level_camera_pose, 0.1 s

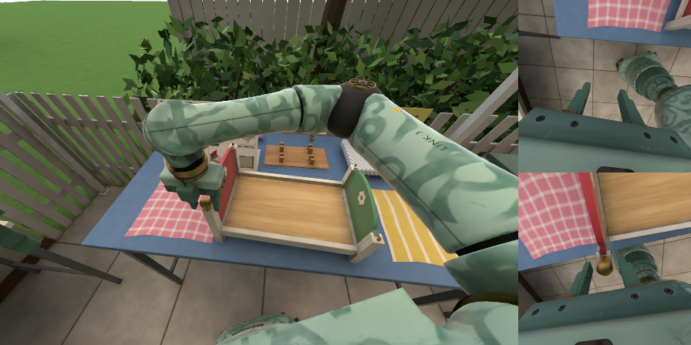R -129 358 227, 0 100 0, 99 0 -11, 46. L -388 273 106, 0 100 -1, 97 0 -25, 50. Base. Head -14 47. Camera 1375, 0 73 68, 100 0 0
R468589307500600500599500489046 L403568276500600499597500475050 B500500500 E500500

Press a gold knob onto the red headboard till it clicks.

R472582308500600500599500489048
